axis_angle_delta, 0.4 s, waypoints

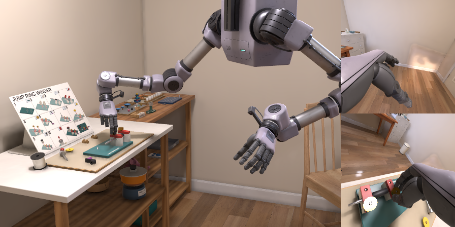R 517 -361 93, -1 0 -100, 4 100 0, 16, tips 14 30 123, 22 61 125, 5 60 125, -11 40 59, -27 38 54. L 243 364 164, 72 -6 -69, -24 -95 -17, 96, tips 15 12 123, 26 -105 124, 5 -106 125, -16 -106 122, -40 -102 103. Base. Camera 823 1462 619, -30 -92 -24, -95 31 -2

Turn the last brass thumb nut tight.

right position: 0.0 0.0 -0.2; rotation: 0.00 -0.01 -1.00 35.3; gripper: 0.1; thumb: 0.7 4.1 -2.1; index: -0.2 -2.2 -1.0; middle: 0.0 -2.1 -1.2; ring: 0.0 0.2 -0.3; little: 0.0 0.1 -0.3
left position: 0.0 0.0 0.0
base: 0.0 0.0 0.0
